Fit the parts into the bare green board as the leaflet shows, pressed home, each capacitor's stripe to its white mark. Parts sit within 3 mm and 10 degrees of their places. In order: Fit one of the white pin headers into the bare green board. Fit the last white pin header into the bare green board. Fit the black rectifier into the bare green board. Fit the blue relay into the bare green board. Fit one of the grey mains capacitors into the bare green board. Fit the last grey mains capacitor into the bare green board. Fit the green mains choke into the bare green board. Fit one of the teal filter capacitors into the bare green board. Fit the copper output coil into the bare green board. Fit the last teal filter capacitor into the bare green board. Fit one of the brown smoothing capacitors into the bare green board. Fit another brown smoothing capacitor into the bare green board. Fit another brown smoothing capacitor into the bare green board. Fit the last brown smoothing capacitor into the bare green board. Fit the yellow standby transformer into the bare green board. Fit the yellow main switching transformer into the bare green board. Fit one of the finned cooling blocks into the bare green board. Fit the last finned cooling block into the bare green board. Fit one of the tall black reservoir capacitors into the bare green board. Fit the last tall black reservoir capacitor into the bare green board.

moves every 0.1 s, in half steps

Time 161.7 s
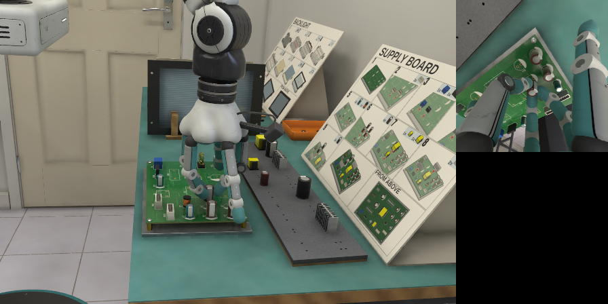C521 R497579416498600499401498484010t500488646i595469643m508511646r492511646l405469643e446429440

R498502501500502500500
R498506501502506499500
R498510501
R497510499502504499500
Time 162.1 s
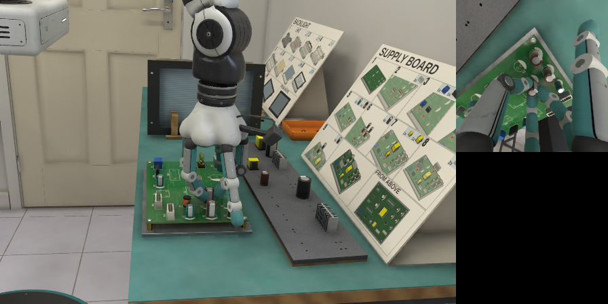C521 R498580416498600500401498487010t500488646i595469643m508511646r492511646l405469643e447430439

R497510499
R497512499
R496512502
hold
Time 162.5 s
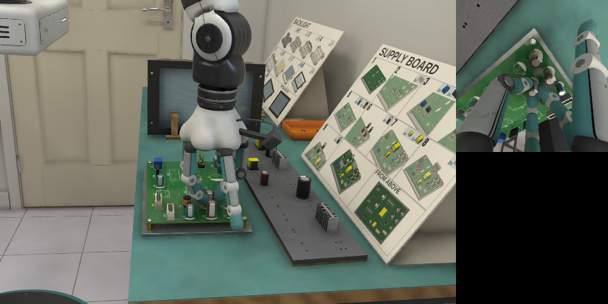C521 R498582416499600500401499488010t500488646i595469643m508511646r492511646l405469643e447431439

hold
hold
R496514500
R496520500
R497520499
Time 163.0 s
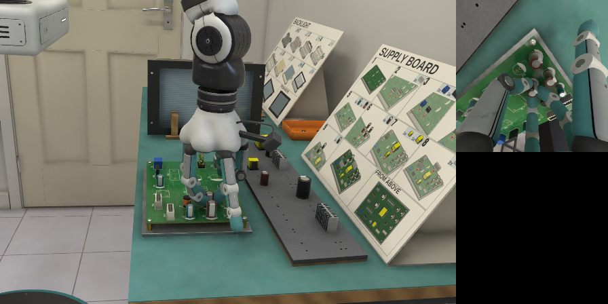C521 R498582416499600500401499488010t500488645i595469643m508511646r492511646l405469643e448432439

R496520500m489486489r510485489
R496514500
R496508500
R496504500
